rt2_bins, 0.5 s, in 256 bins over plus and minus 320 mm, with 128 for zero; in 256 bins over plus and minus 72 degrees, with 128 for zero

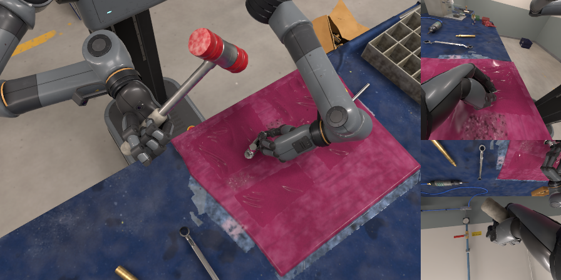R 615 -205 327, 84 -41 36, 53 50 -68, 0, tips 23 57 112, 25 42 67, 6 39 66, -13 36 62. L 591 107 38, -70 -6 -71, -20 97 12, 0, tips 16 -40 122, 24 -54 124, 6 -53 124, -14 -43 56. Camera 873 -241 862, -38 24 -89, 54 84 0

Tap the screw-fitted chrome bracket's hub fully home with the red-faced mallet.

0 133 143 61 77 141 125 255 128 130 127 128 128 127 128 128 126 128 128 127 128 128 128 128 128 128 255 128 128 128 128 128 128 128 128 128 128 128 128
